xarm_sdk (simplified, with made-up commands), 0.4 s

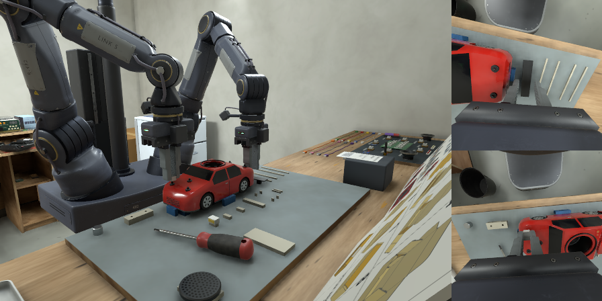R 376 -101 96, 0 0 -100, 1 100 0, 13. L 414 159 59, 1 0 -100, -10 99 0, 32. Base. Camera 882 -495 298, -64 74 -23, 76 65 -1
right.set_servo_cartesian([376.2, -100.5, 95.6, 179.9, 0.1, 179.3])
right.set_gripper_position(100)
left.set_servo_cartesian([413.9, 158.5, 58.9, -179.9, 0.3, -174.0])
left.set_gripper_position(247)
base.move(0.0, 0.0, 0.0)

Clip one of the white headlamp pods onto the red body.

right.set_servo_cartesian([376.6, -100.3, 87.8, 179.8, -0.4, 179.4])
right.set_gripper_position(0)
left.set_servo_cartesian([413.9, 158.4, 58.9, -179.9, 0.3, -174.0])
base.move(0.0, 0.1, 0.0)
